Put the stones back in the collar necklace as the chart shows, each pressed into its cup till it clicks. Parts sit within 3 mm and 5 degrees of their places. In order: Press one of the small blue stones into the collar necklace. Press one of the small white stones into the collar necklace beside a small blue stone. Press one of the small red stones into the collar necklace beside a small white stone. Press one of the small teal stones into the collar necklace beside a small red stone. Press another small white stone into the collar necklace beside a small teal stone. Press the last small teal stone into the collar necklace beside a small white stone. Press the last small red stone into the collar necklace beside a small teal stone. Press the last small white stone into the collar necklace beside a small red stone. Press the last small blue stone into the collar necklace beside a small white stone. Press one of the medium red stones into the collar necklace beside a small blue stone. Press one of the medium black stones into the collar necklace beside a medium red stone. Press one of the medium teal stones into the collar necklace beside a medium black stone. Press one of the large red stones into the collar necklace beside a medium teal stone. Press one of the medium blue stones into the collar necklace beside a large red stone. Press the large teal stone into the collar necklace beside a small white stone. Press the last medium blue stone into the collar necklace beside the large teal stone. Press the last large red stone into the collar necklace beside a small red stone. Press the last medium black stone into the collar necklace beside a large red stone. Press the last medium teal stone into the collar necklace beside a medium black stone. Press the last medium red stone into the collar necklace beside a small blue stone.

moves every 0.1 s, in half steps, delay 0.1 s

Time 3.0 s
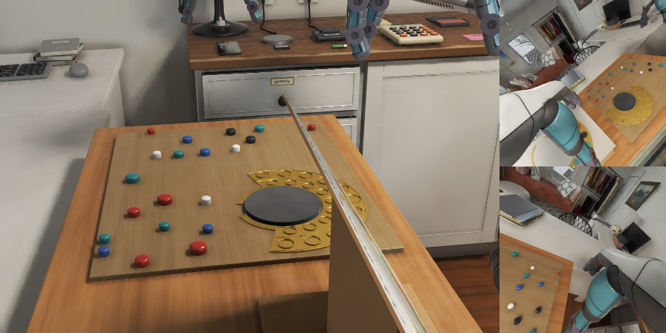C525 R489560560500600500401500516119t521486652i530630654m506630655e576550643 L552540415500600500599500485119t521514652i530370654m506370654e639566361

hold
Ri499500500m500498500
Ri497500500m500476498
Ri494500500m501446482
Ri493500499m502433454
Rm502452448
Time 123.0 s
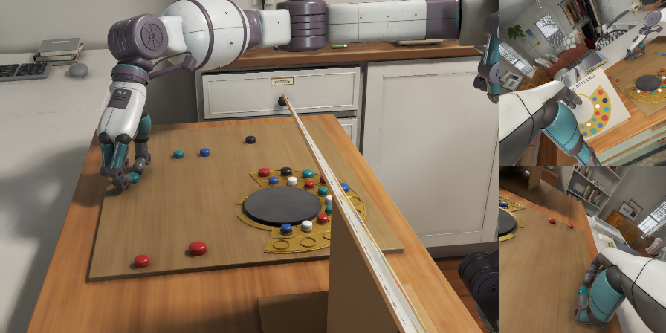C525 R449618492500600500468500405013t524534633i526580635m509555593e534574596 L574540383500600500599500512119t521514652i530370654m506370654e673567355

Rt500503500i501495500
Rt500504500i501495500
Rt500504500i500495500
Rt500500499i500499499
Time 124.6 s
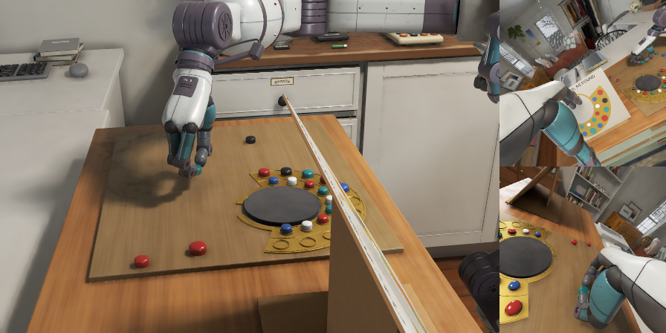C525 R480611483499600500465500406008t525536633i526575636m509554581e536569609 L574540384500600500599500512119t521514652i530370654m506370654e673567355

R615502470e503490511
R613502470501502498500
R613500470501502498500
R614502468501502498500e498490493
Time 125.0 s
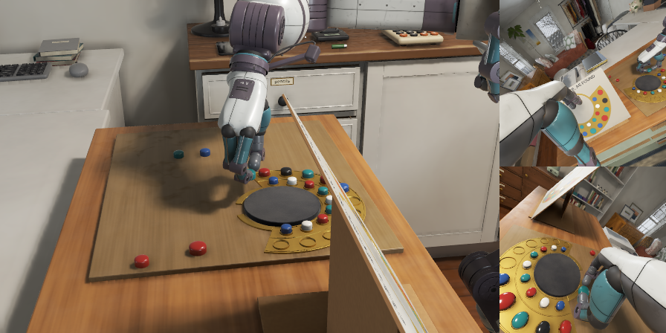C525 R503611477499600500463500407008t524536633i526575636m509555579e537566612 L574540384500600500599500512119t521514652i530370654m506370654e673566355

R614502468501502498500e496486484
R613500470501502498500e495484480
R611500471501504498500
R596502473
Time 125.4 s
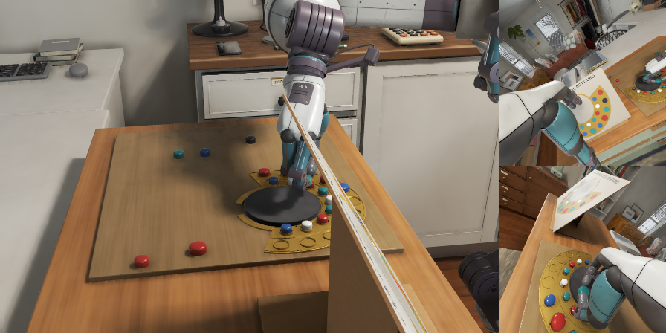C525 R526611471499600500462500408008t525536633i526575636m509555579e536564609 L574540383500600500599500512119t521514652i530370654m506370654e673566355

R576504476
R545512487
R520518495
R504518501
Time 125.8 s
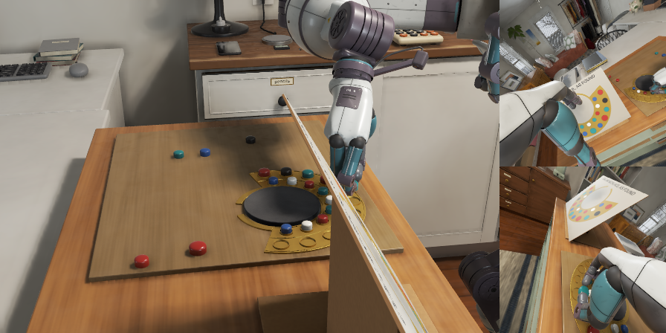C525 R542612466500600500460500408008t525536633i526575636m509555579e535564604 L574540383500600500599500512119t521514652i530370654m506370654e673566355

R500512500
hold
hold
Rt499505498m500501499
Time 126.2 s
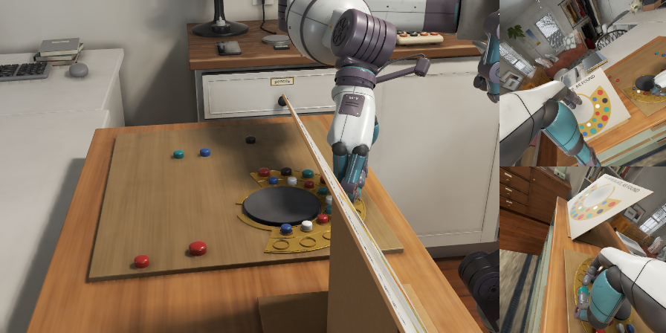C525 R542614466500600500460500408008t525536633i526575636m509555579e535565604 L574540384500600500599500512119t521514652i530370654m506370654e673567355

hold
hold
R498504499t501509497i502490495m500499501
R497508497t502514495i503485492m500499502
